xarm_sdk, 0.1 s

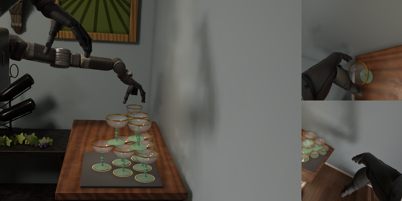R 373 -290 501, 0 0 -100, 100 0 0, 96, tips 15 -12 123, 21 106 124, 4 106 125, -13 107 122, -28 104 102. L 588 620 137, -1 -1 -100, -87 -49 1, 96, tips 15 12 123, 24 -105 124, 6 -106 125, -10 -40 66, -21 -39 60. Camera 559 -1388 641, 6 97 -24, 100 -4 6
right.set_servo_cartesian([373.3, -290.0, 501.3, 180.0, 0.2, 90.0])
right.set_gripper_position(850)
right.move_thumb(15.0, -12.0, 123.1)
right.move_index(21.1, 105.6, 124.2)
right.move_middle(4.0, 106.3, 125.3)
right.move_ring(-12.5, 106.7, 121.6)
right.move_little(-28.2, 104.4, 102.2)
left.set_servo_cartesian([587.8, 620.4, 136.7, 179.2, 0.0, -60.5])
left.set_gripper_position(850)
left.move_thumb(14.5, 12.0, 123.0)
left.move_index(23.8, -105.4, 124.4)
left.move_middle(5.9, -106.2, 125.4)
left.move_ring(-9.7, -40.0, 65.8)
left.move_little(-21.1, -38.8, 59.8)

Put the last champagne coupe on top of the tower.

right.set_servo_cartesian([373.2, -290.0, 501.4, 180.0, 0.1, 90.0])
left.set_servo_cartesian([589.2, 623.1, 134.9, 179.5, 0.0, -59.8])
left.move_thumb(14.6, 12.1, 123.0)
left.move_index(24.2, -105.7, 124.1)
left.move_middle(5.9, -106.4, 125.4)
left.move_ring(-9.8, -40.2, 65.3)
left.move_little(-20.8, -38.7, 59.8)
